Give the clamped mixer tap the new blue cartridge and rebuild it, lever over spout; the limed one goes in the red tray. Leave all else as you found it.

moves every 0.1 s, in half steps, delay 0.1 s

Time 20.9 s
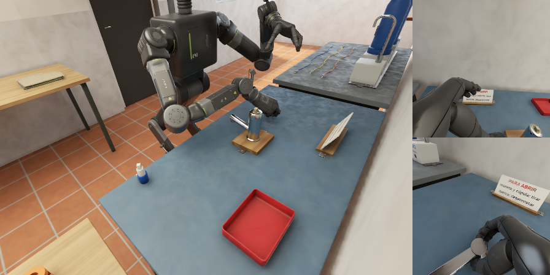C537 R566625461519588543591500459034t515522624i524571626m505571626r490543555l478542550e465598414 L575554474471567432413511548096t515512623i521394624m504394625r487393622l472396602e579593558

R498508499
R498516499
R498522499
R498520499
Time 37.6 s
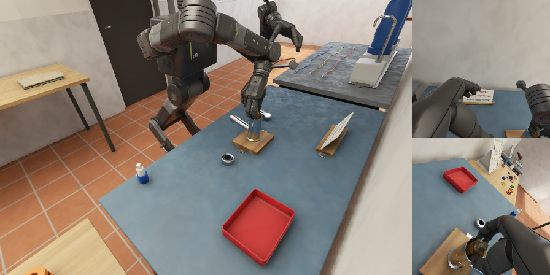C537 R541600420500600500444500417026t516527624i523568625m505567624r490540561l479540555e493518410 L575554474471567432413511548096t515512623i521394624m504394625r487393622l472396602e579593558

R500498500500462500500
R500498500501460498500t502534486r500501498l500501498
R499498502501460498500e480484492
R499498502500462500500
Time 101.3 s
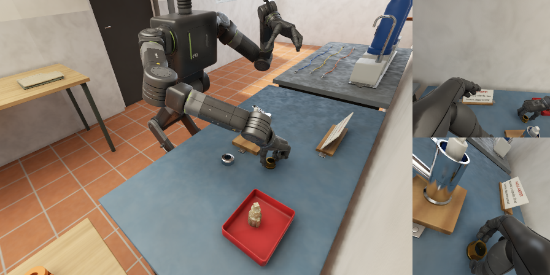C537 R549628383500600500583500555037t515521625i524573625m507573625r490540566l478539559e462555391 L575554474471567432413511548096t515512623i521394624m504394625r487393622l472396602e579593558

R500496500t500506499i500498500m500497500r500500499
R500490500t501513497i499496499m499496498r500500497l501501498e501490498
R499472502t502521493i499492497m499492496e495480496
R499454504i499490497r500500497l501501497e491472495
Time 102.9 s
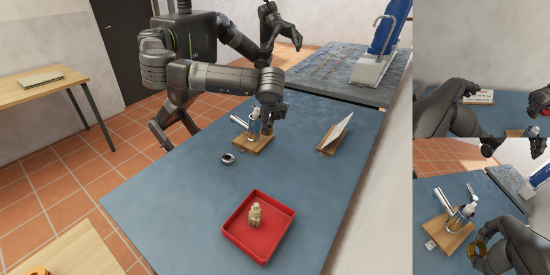C537 R546599397501600500544500590026t515527624i524568625m507568625r490541556l478542551e464542391 L575554474471567432413511548096t515512623i521394624m504394625r487393622l472396602e579593558

R492472533499466502500e521482507
R492470533500464500500e521482507
R492470533500464500500e523482507
R492470533500464500500
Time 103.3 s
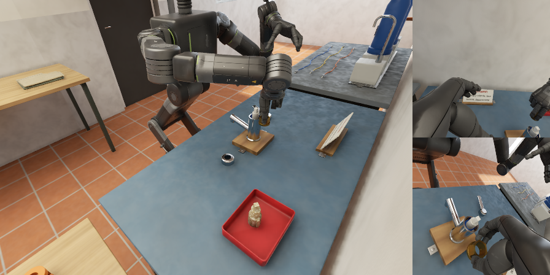C537 R544594403501600500520500598026t515527624i524568625m507568625r490543556l478542551e468539392 L575554474471567432413511548096t515512623i521394624m504394625r487393622l472396602e579593558

R492470533500464500500
R492468531500464500500
R492470533499464502500
R490470532499466502500
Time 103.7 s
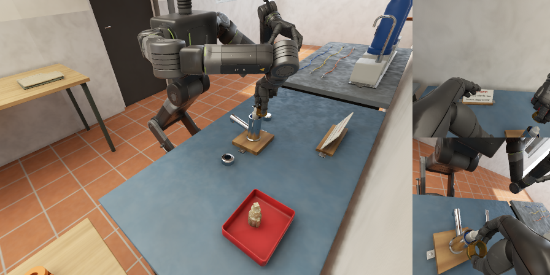C537 R543588409501600500498500600026t515527624i524568625m507568625r490543556l478542551e472537394 L575554474471567432413511548096t515512623i521394624m504394625r487393622l472396602e579593558

R492470533500464500500
R492470531500464500500e524484512
R492476531500464500500e519480512
R491484529500466500500
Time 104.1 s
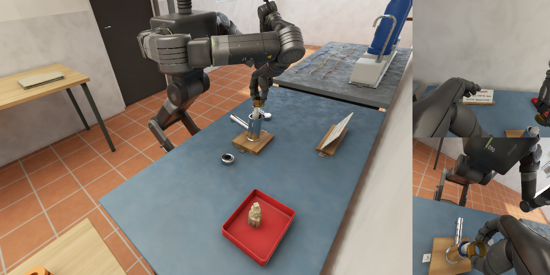C537 R542582416501600500470501595026t515527624i524568625m507568625r490543556l478542551e477534396 L575554474471567432413511548096t515512623i521394624m504394625r487393622l472396602e579593558

R493510521500476500500
R496534513500488500500
R496532505
hold
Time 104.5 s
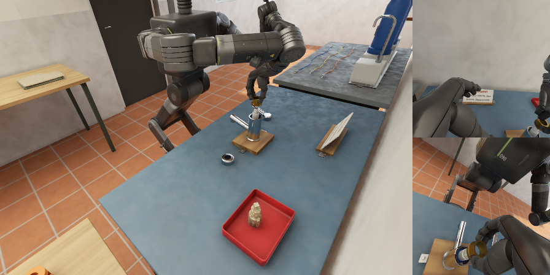C537 R541585420501600500456501590026t515527624i524568625m507568625r490543556l478542551e479534397 L575554474471567432413511548096t515512623i521394624m504394625r487393622l472396602e579593558

R499500502500500500500
hold
hold
hold
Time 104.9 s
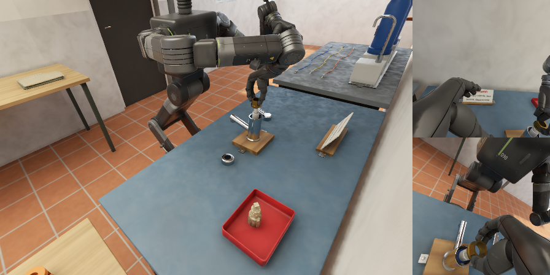C537 R541586420501600500456500590026t515527624i524568625m507568625r490543556l478542551e479535397 L575554474471567432413511548096t515512623i521394624m504394625r487393622l472396602e579593558

R498506499499500502500
R499512497
R501518498501500503500
R501518498501500503500
R500520500
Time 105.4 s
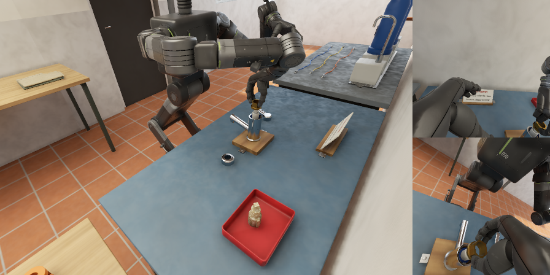C537 R541588419499600500456500590026t515527624i524568625m507568625r490543556l478542551e480536397 L575554474471567432413511548096t515512623i521394624m504394625r487393622l472396602e579593558

R498522499
R498526499
R498528499e500506500
R499528502
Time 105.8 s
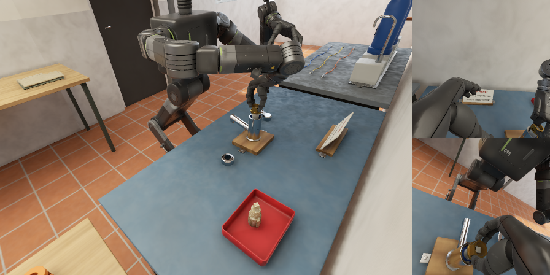C537 R541592419498600500456499590026t515527624i524568625m507568625r490543556l478542551e481539397 L575554474471567432413511548096t515512623i521394624m504394625r487393622l472396602e579593558

R499524502
R497520501
R498514499
hold
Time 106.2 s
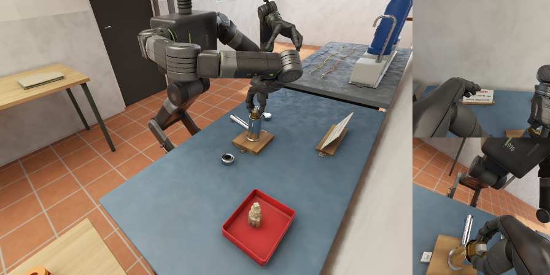C537 R541598419498600500456499590026t515527624i524568625m507568625r490543556l478542551e481541398 L575554474471567432413511548096t515512623i521394624m504394625r487393622l472396602e579593558

hold
hold
R500504500498530499500t502522493i498487496m499489497
R500504500498564499500t502524492i498486496
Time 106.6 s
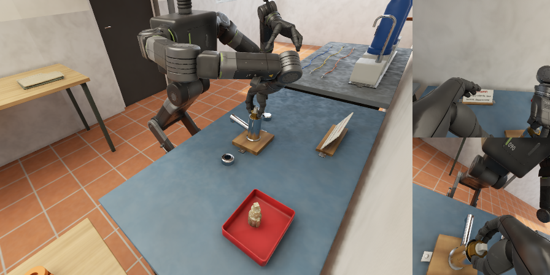C537 R541599419499600500456499590026t515527624i524568625m507568625r490543556l478542551e481541398 L575554474471567432413511548096t515512623i521394624m504394625r487393622l472396602e579593558

R498504499498592499500m499488496e420496467
R500504500498606499500
R500504500498614499500e400486471
R501504498500614500500
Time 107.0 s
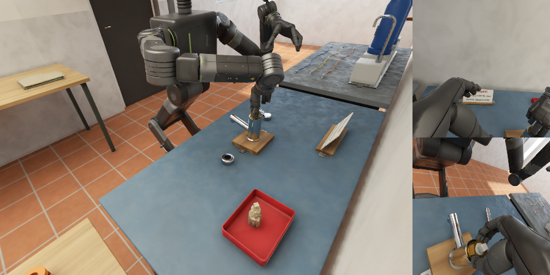C537 R541599419498600499520501598026t515527624i524568625m506568625r490543556l478542551e467540392 L575554474471567432413511548096t515512623i521394624m504394625r487393622l472396602e579593558

R501504498501606498500e416470487
R501504498499598497500e437450495
R499504497498588499500
R499504497498578499500
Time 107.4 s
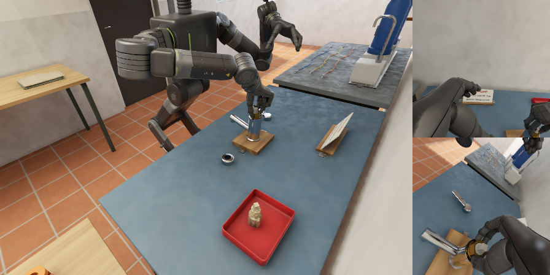C537 R541599420498600499579502561026t515527624i524568625m506568625r490543556l478542551e451534389 L575554474471567432413511548096t515512623i521394624m504394625r487393622l472396602e579593558

R499504497500570500500
R499504497500566500500e496474505
R499504497499568502500e497512497
R499504497497572501500e500540494 Le499498502
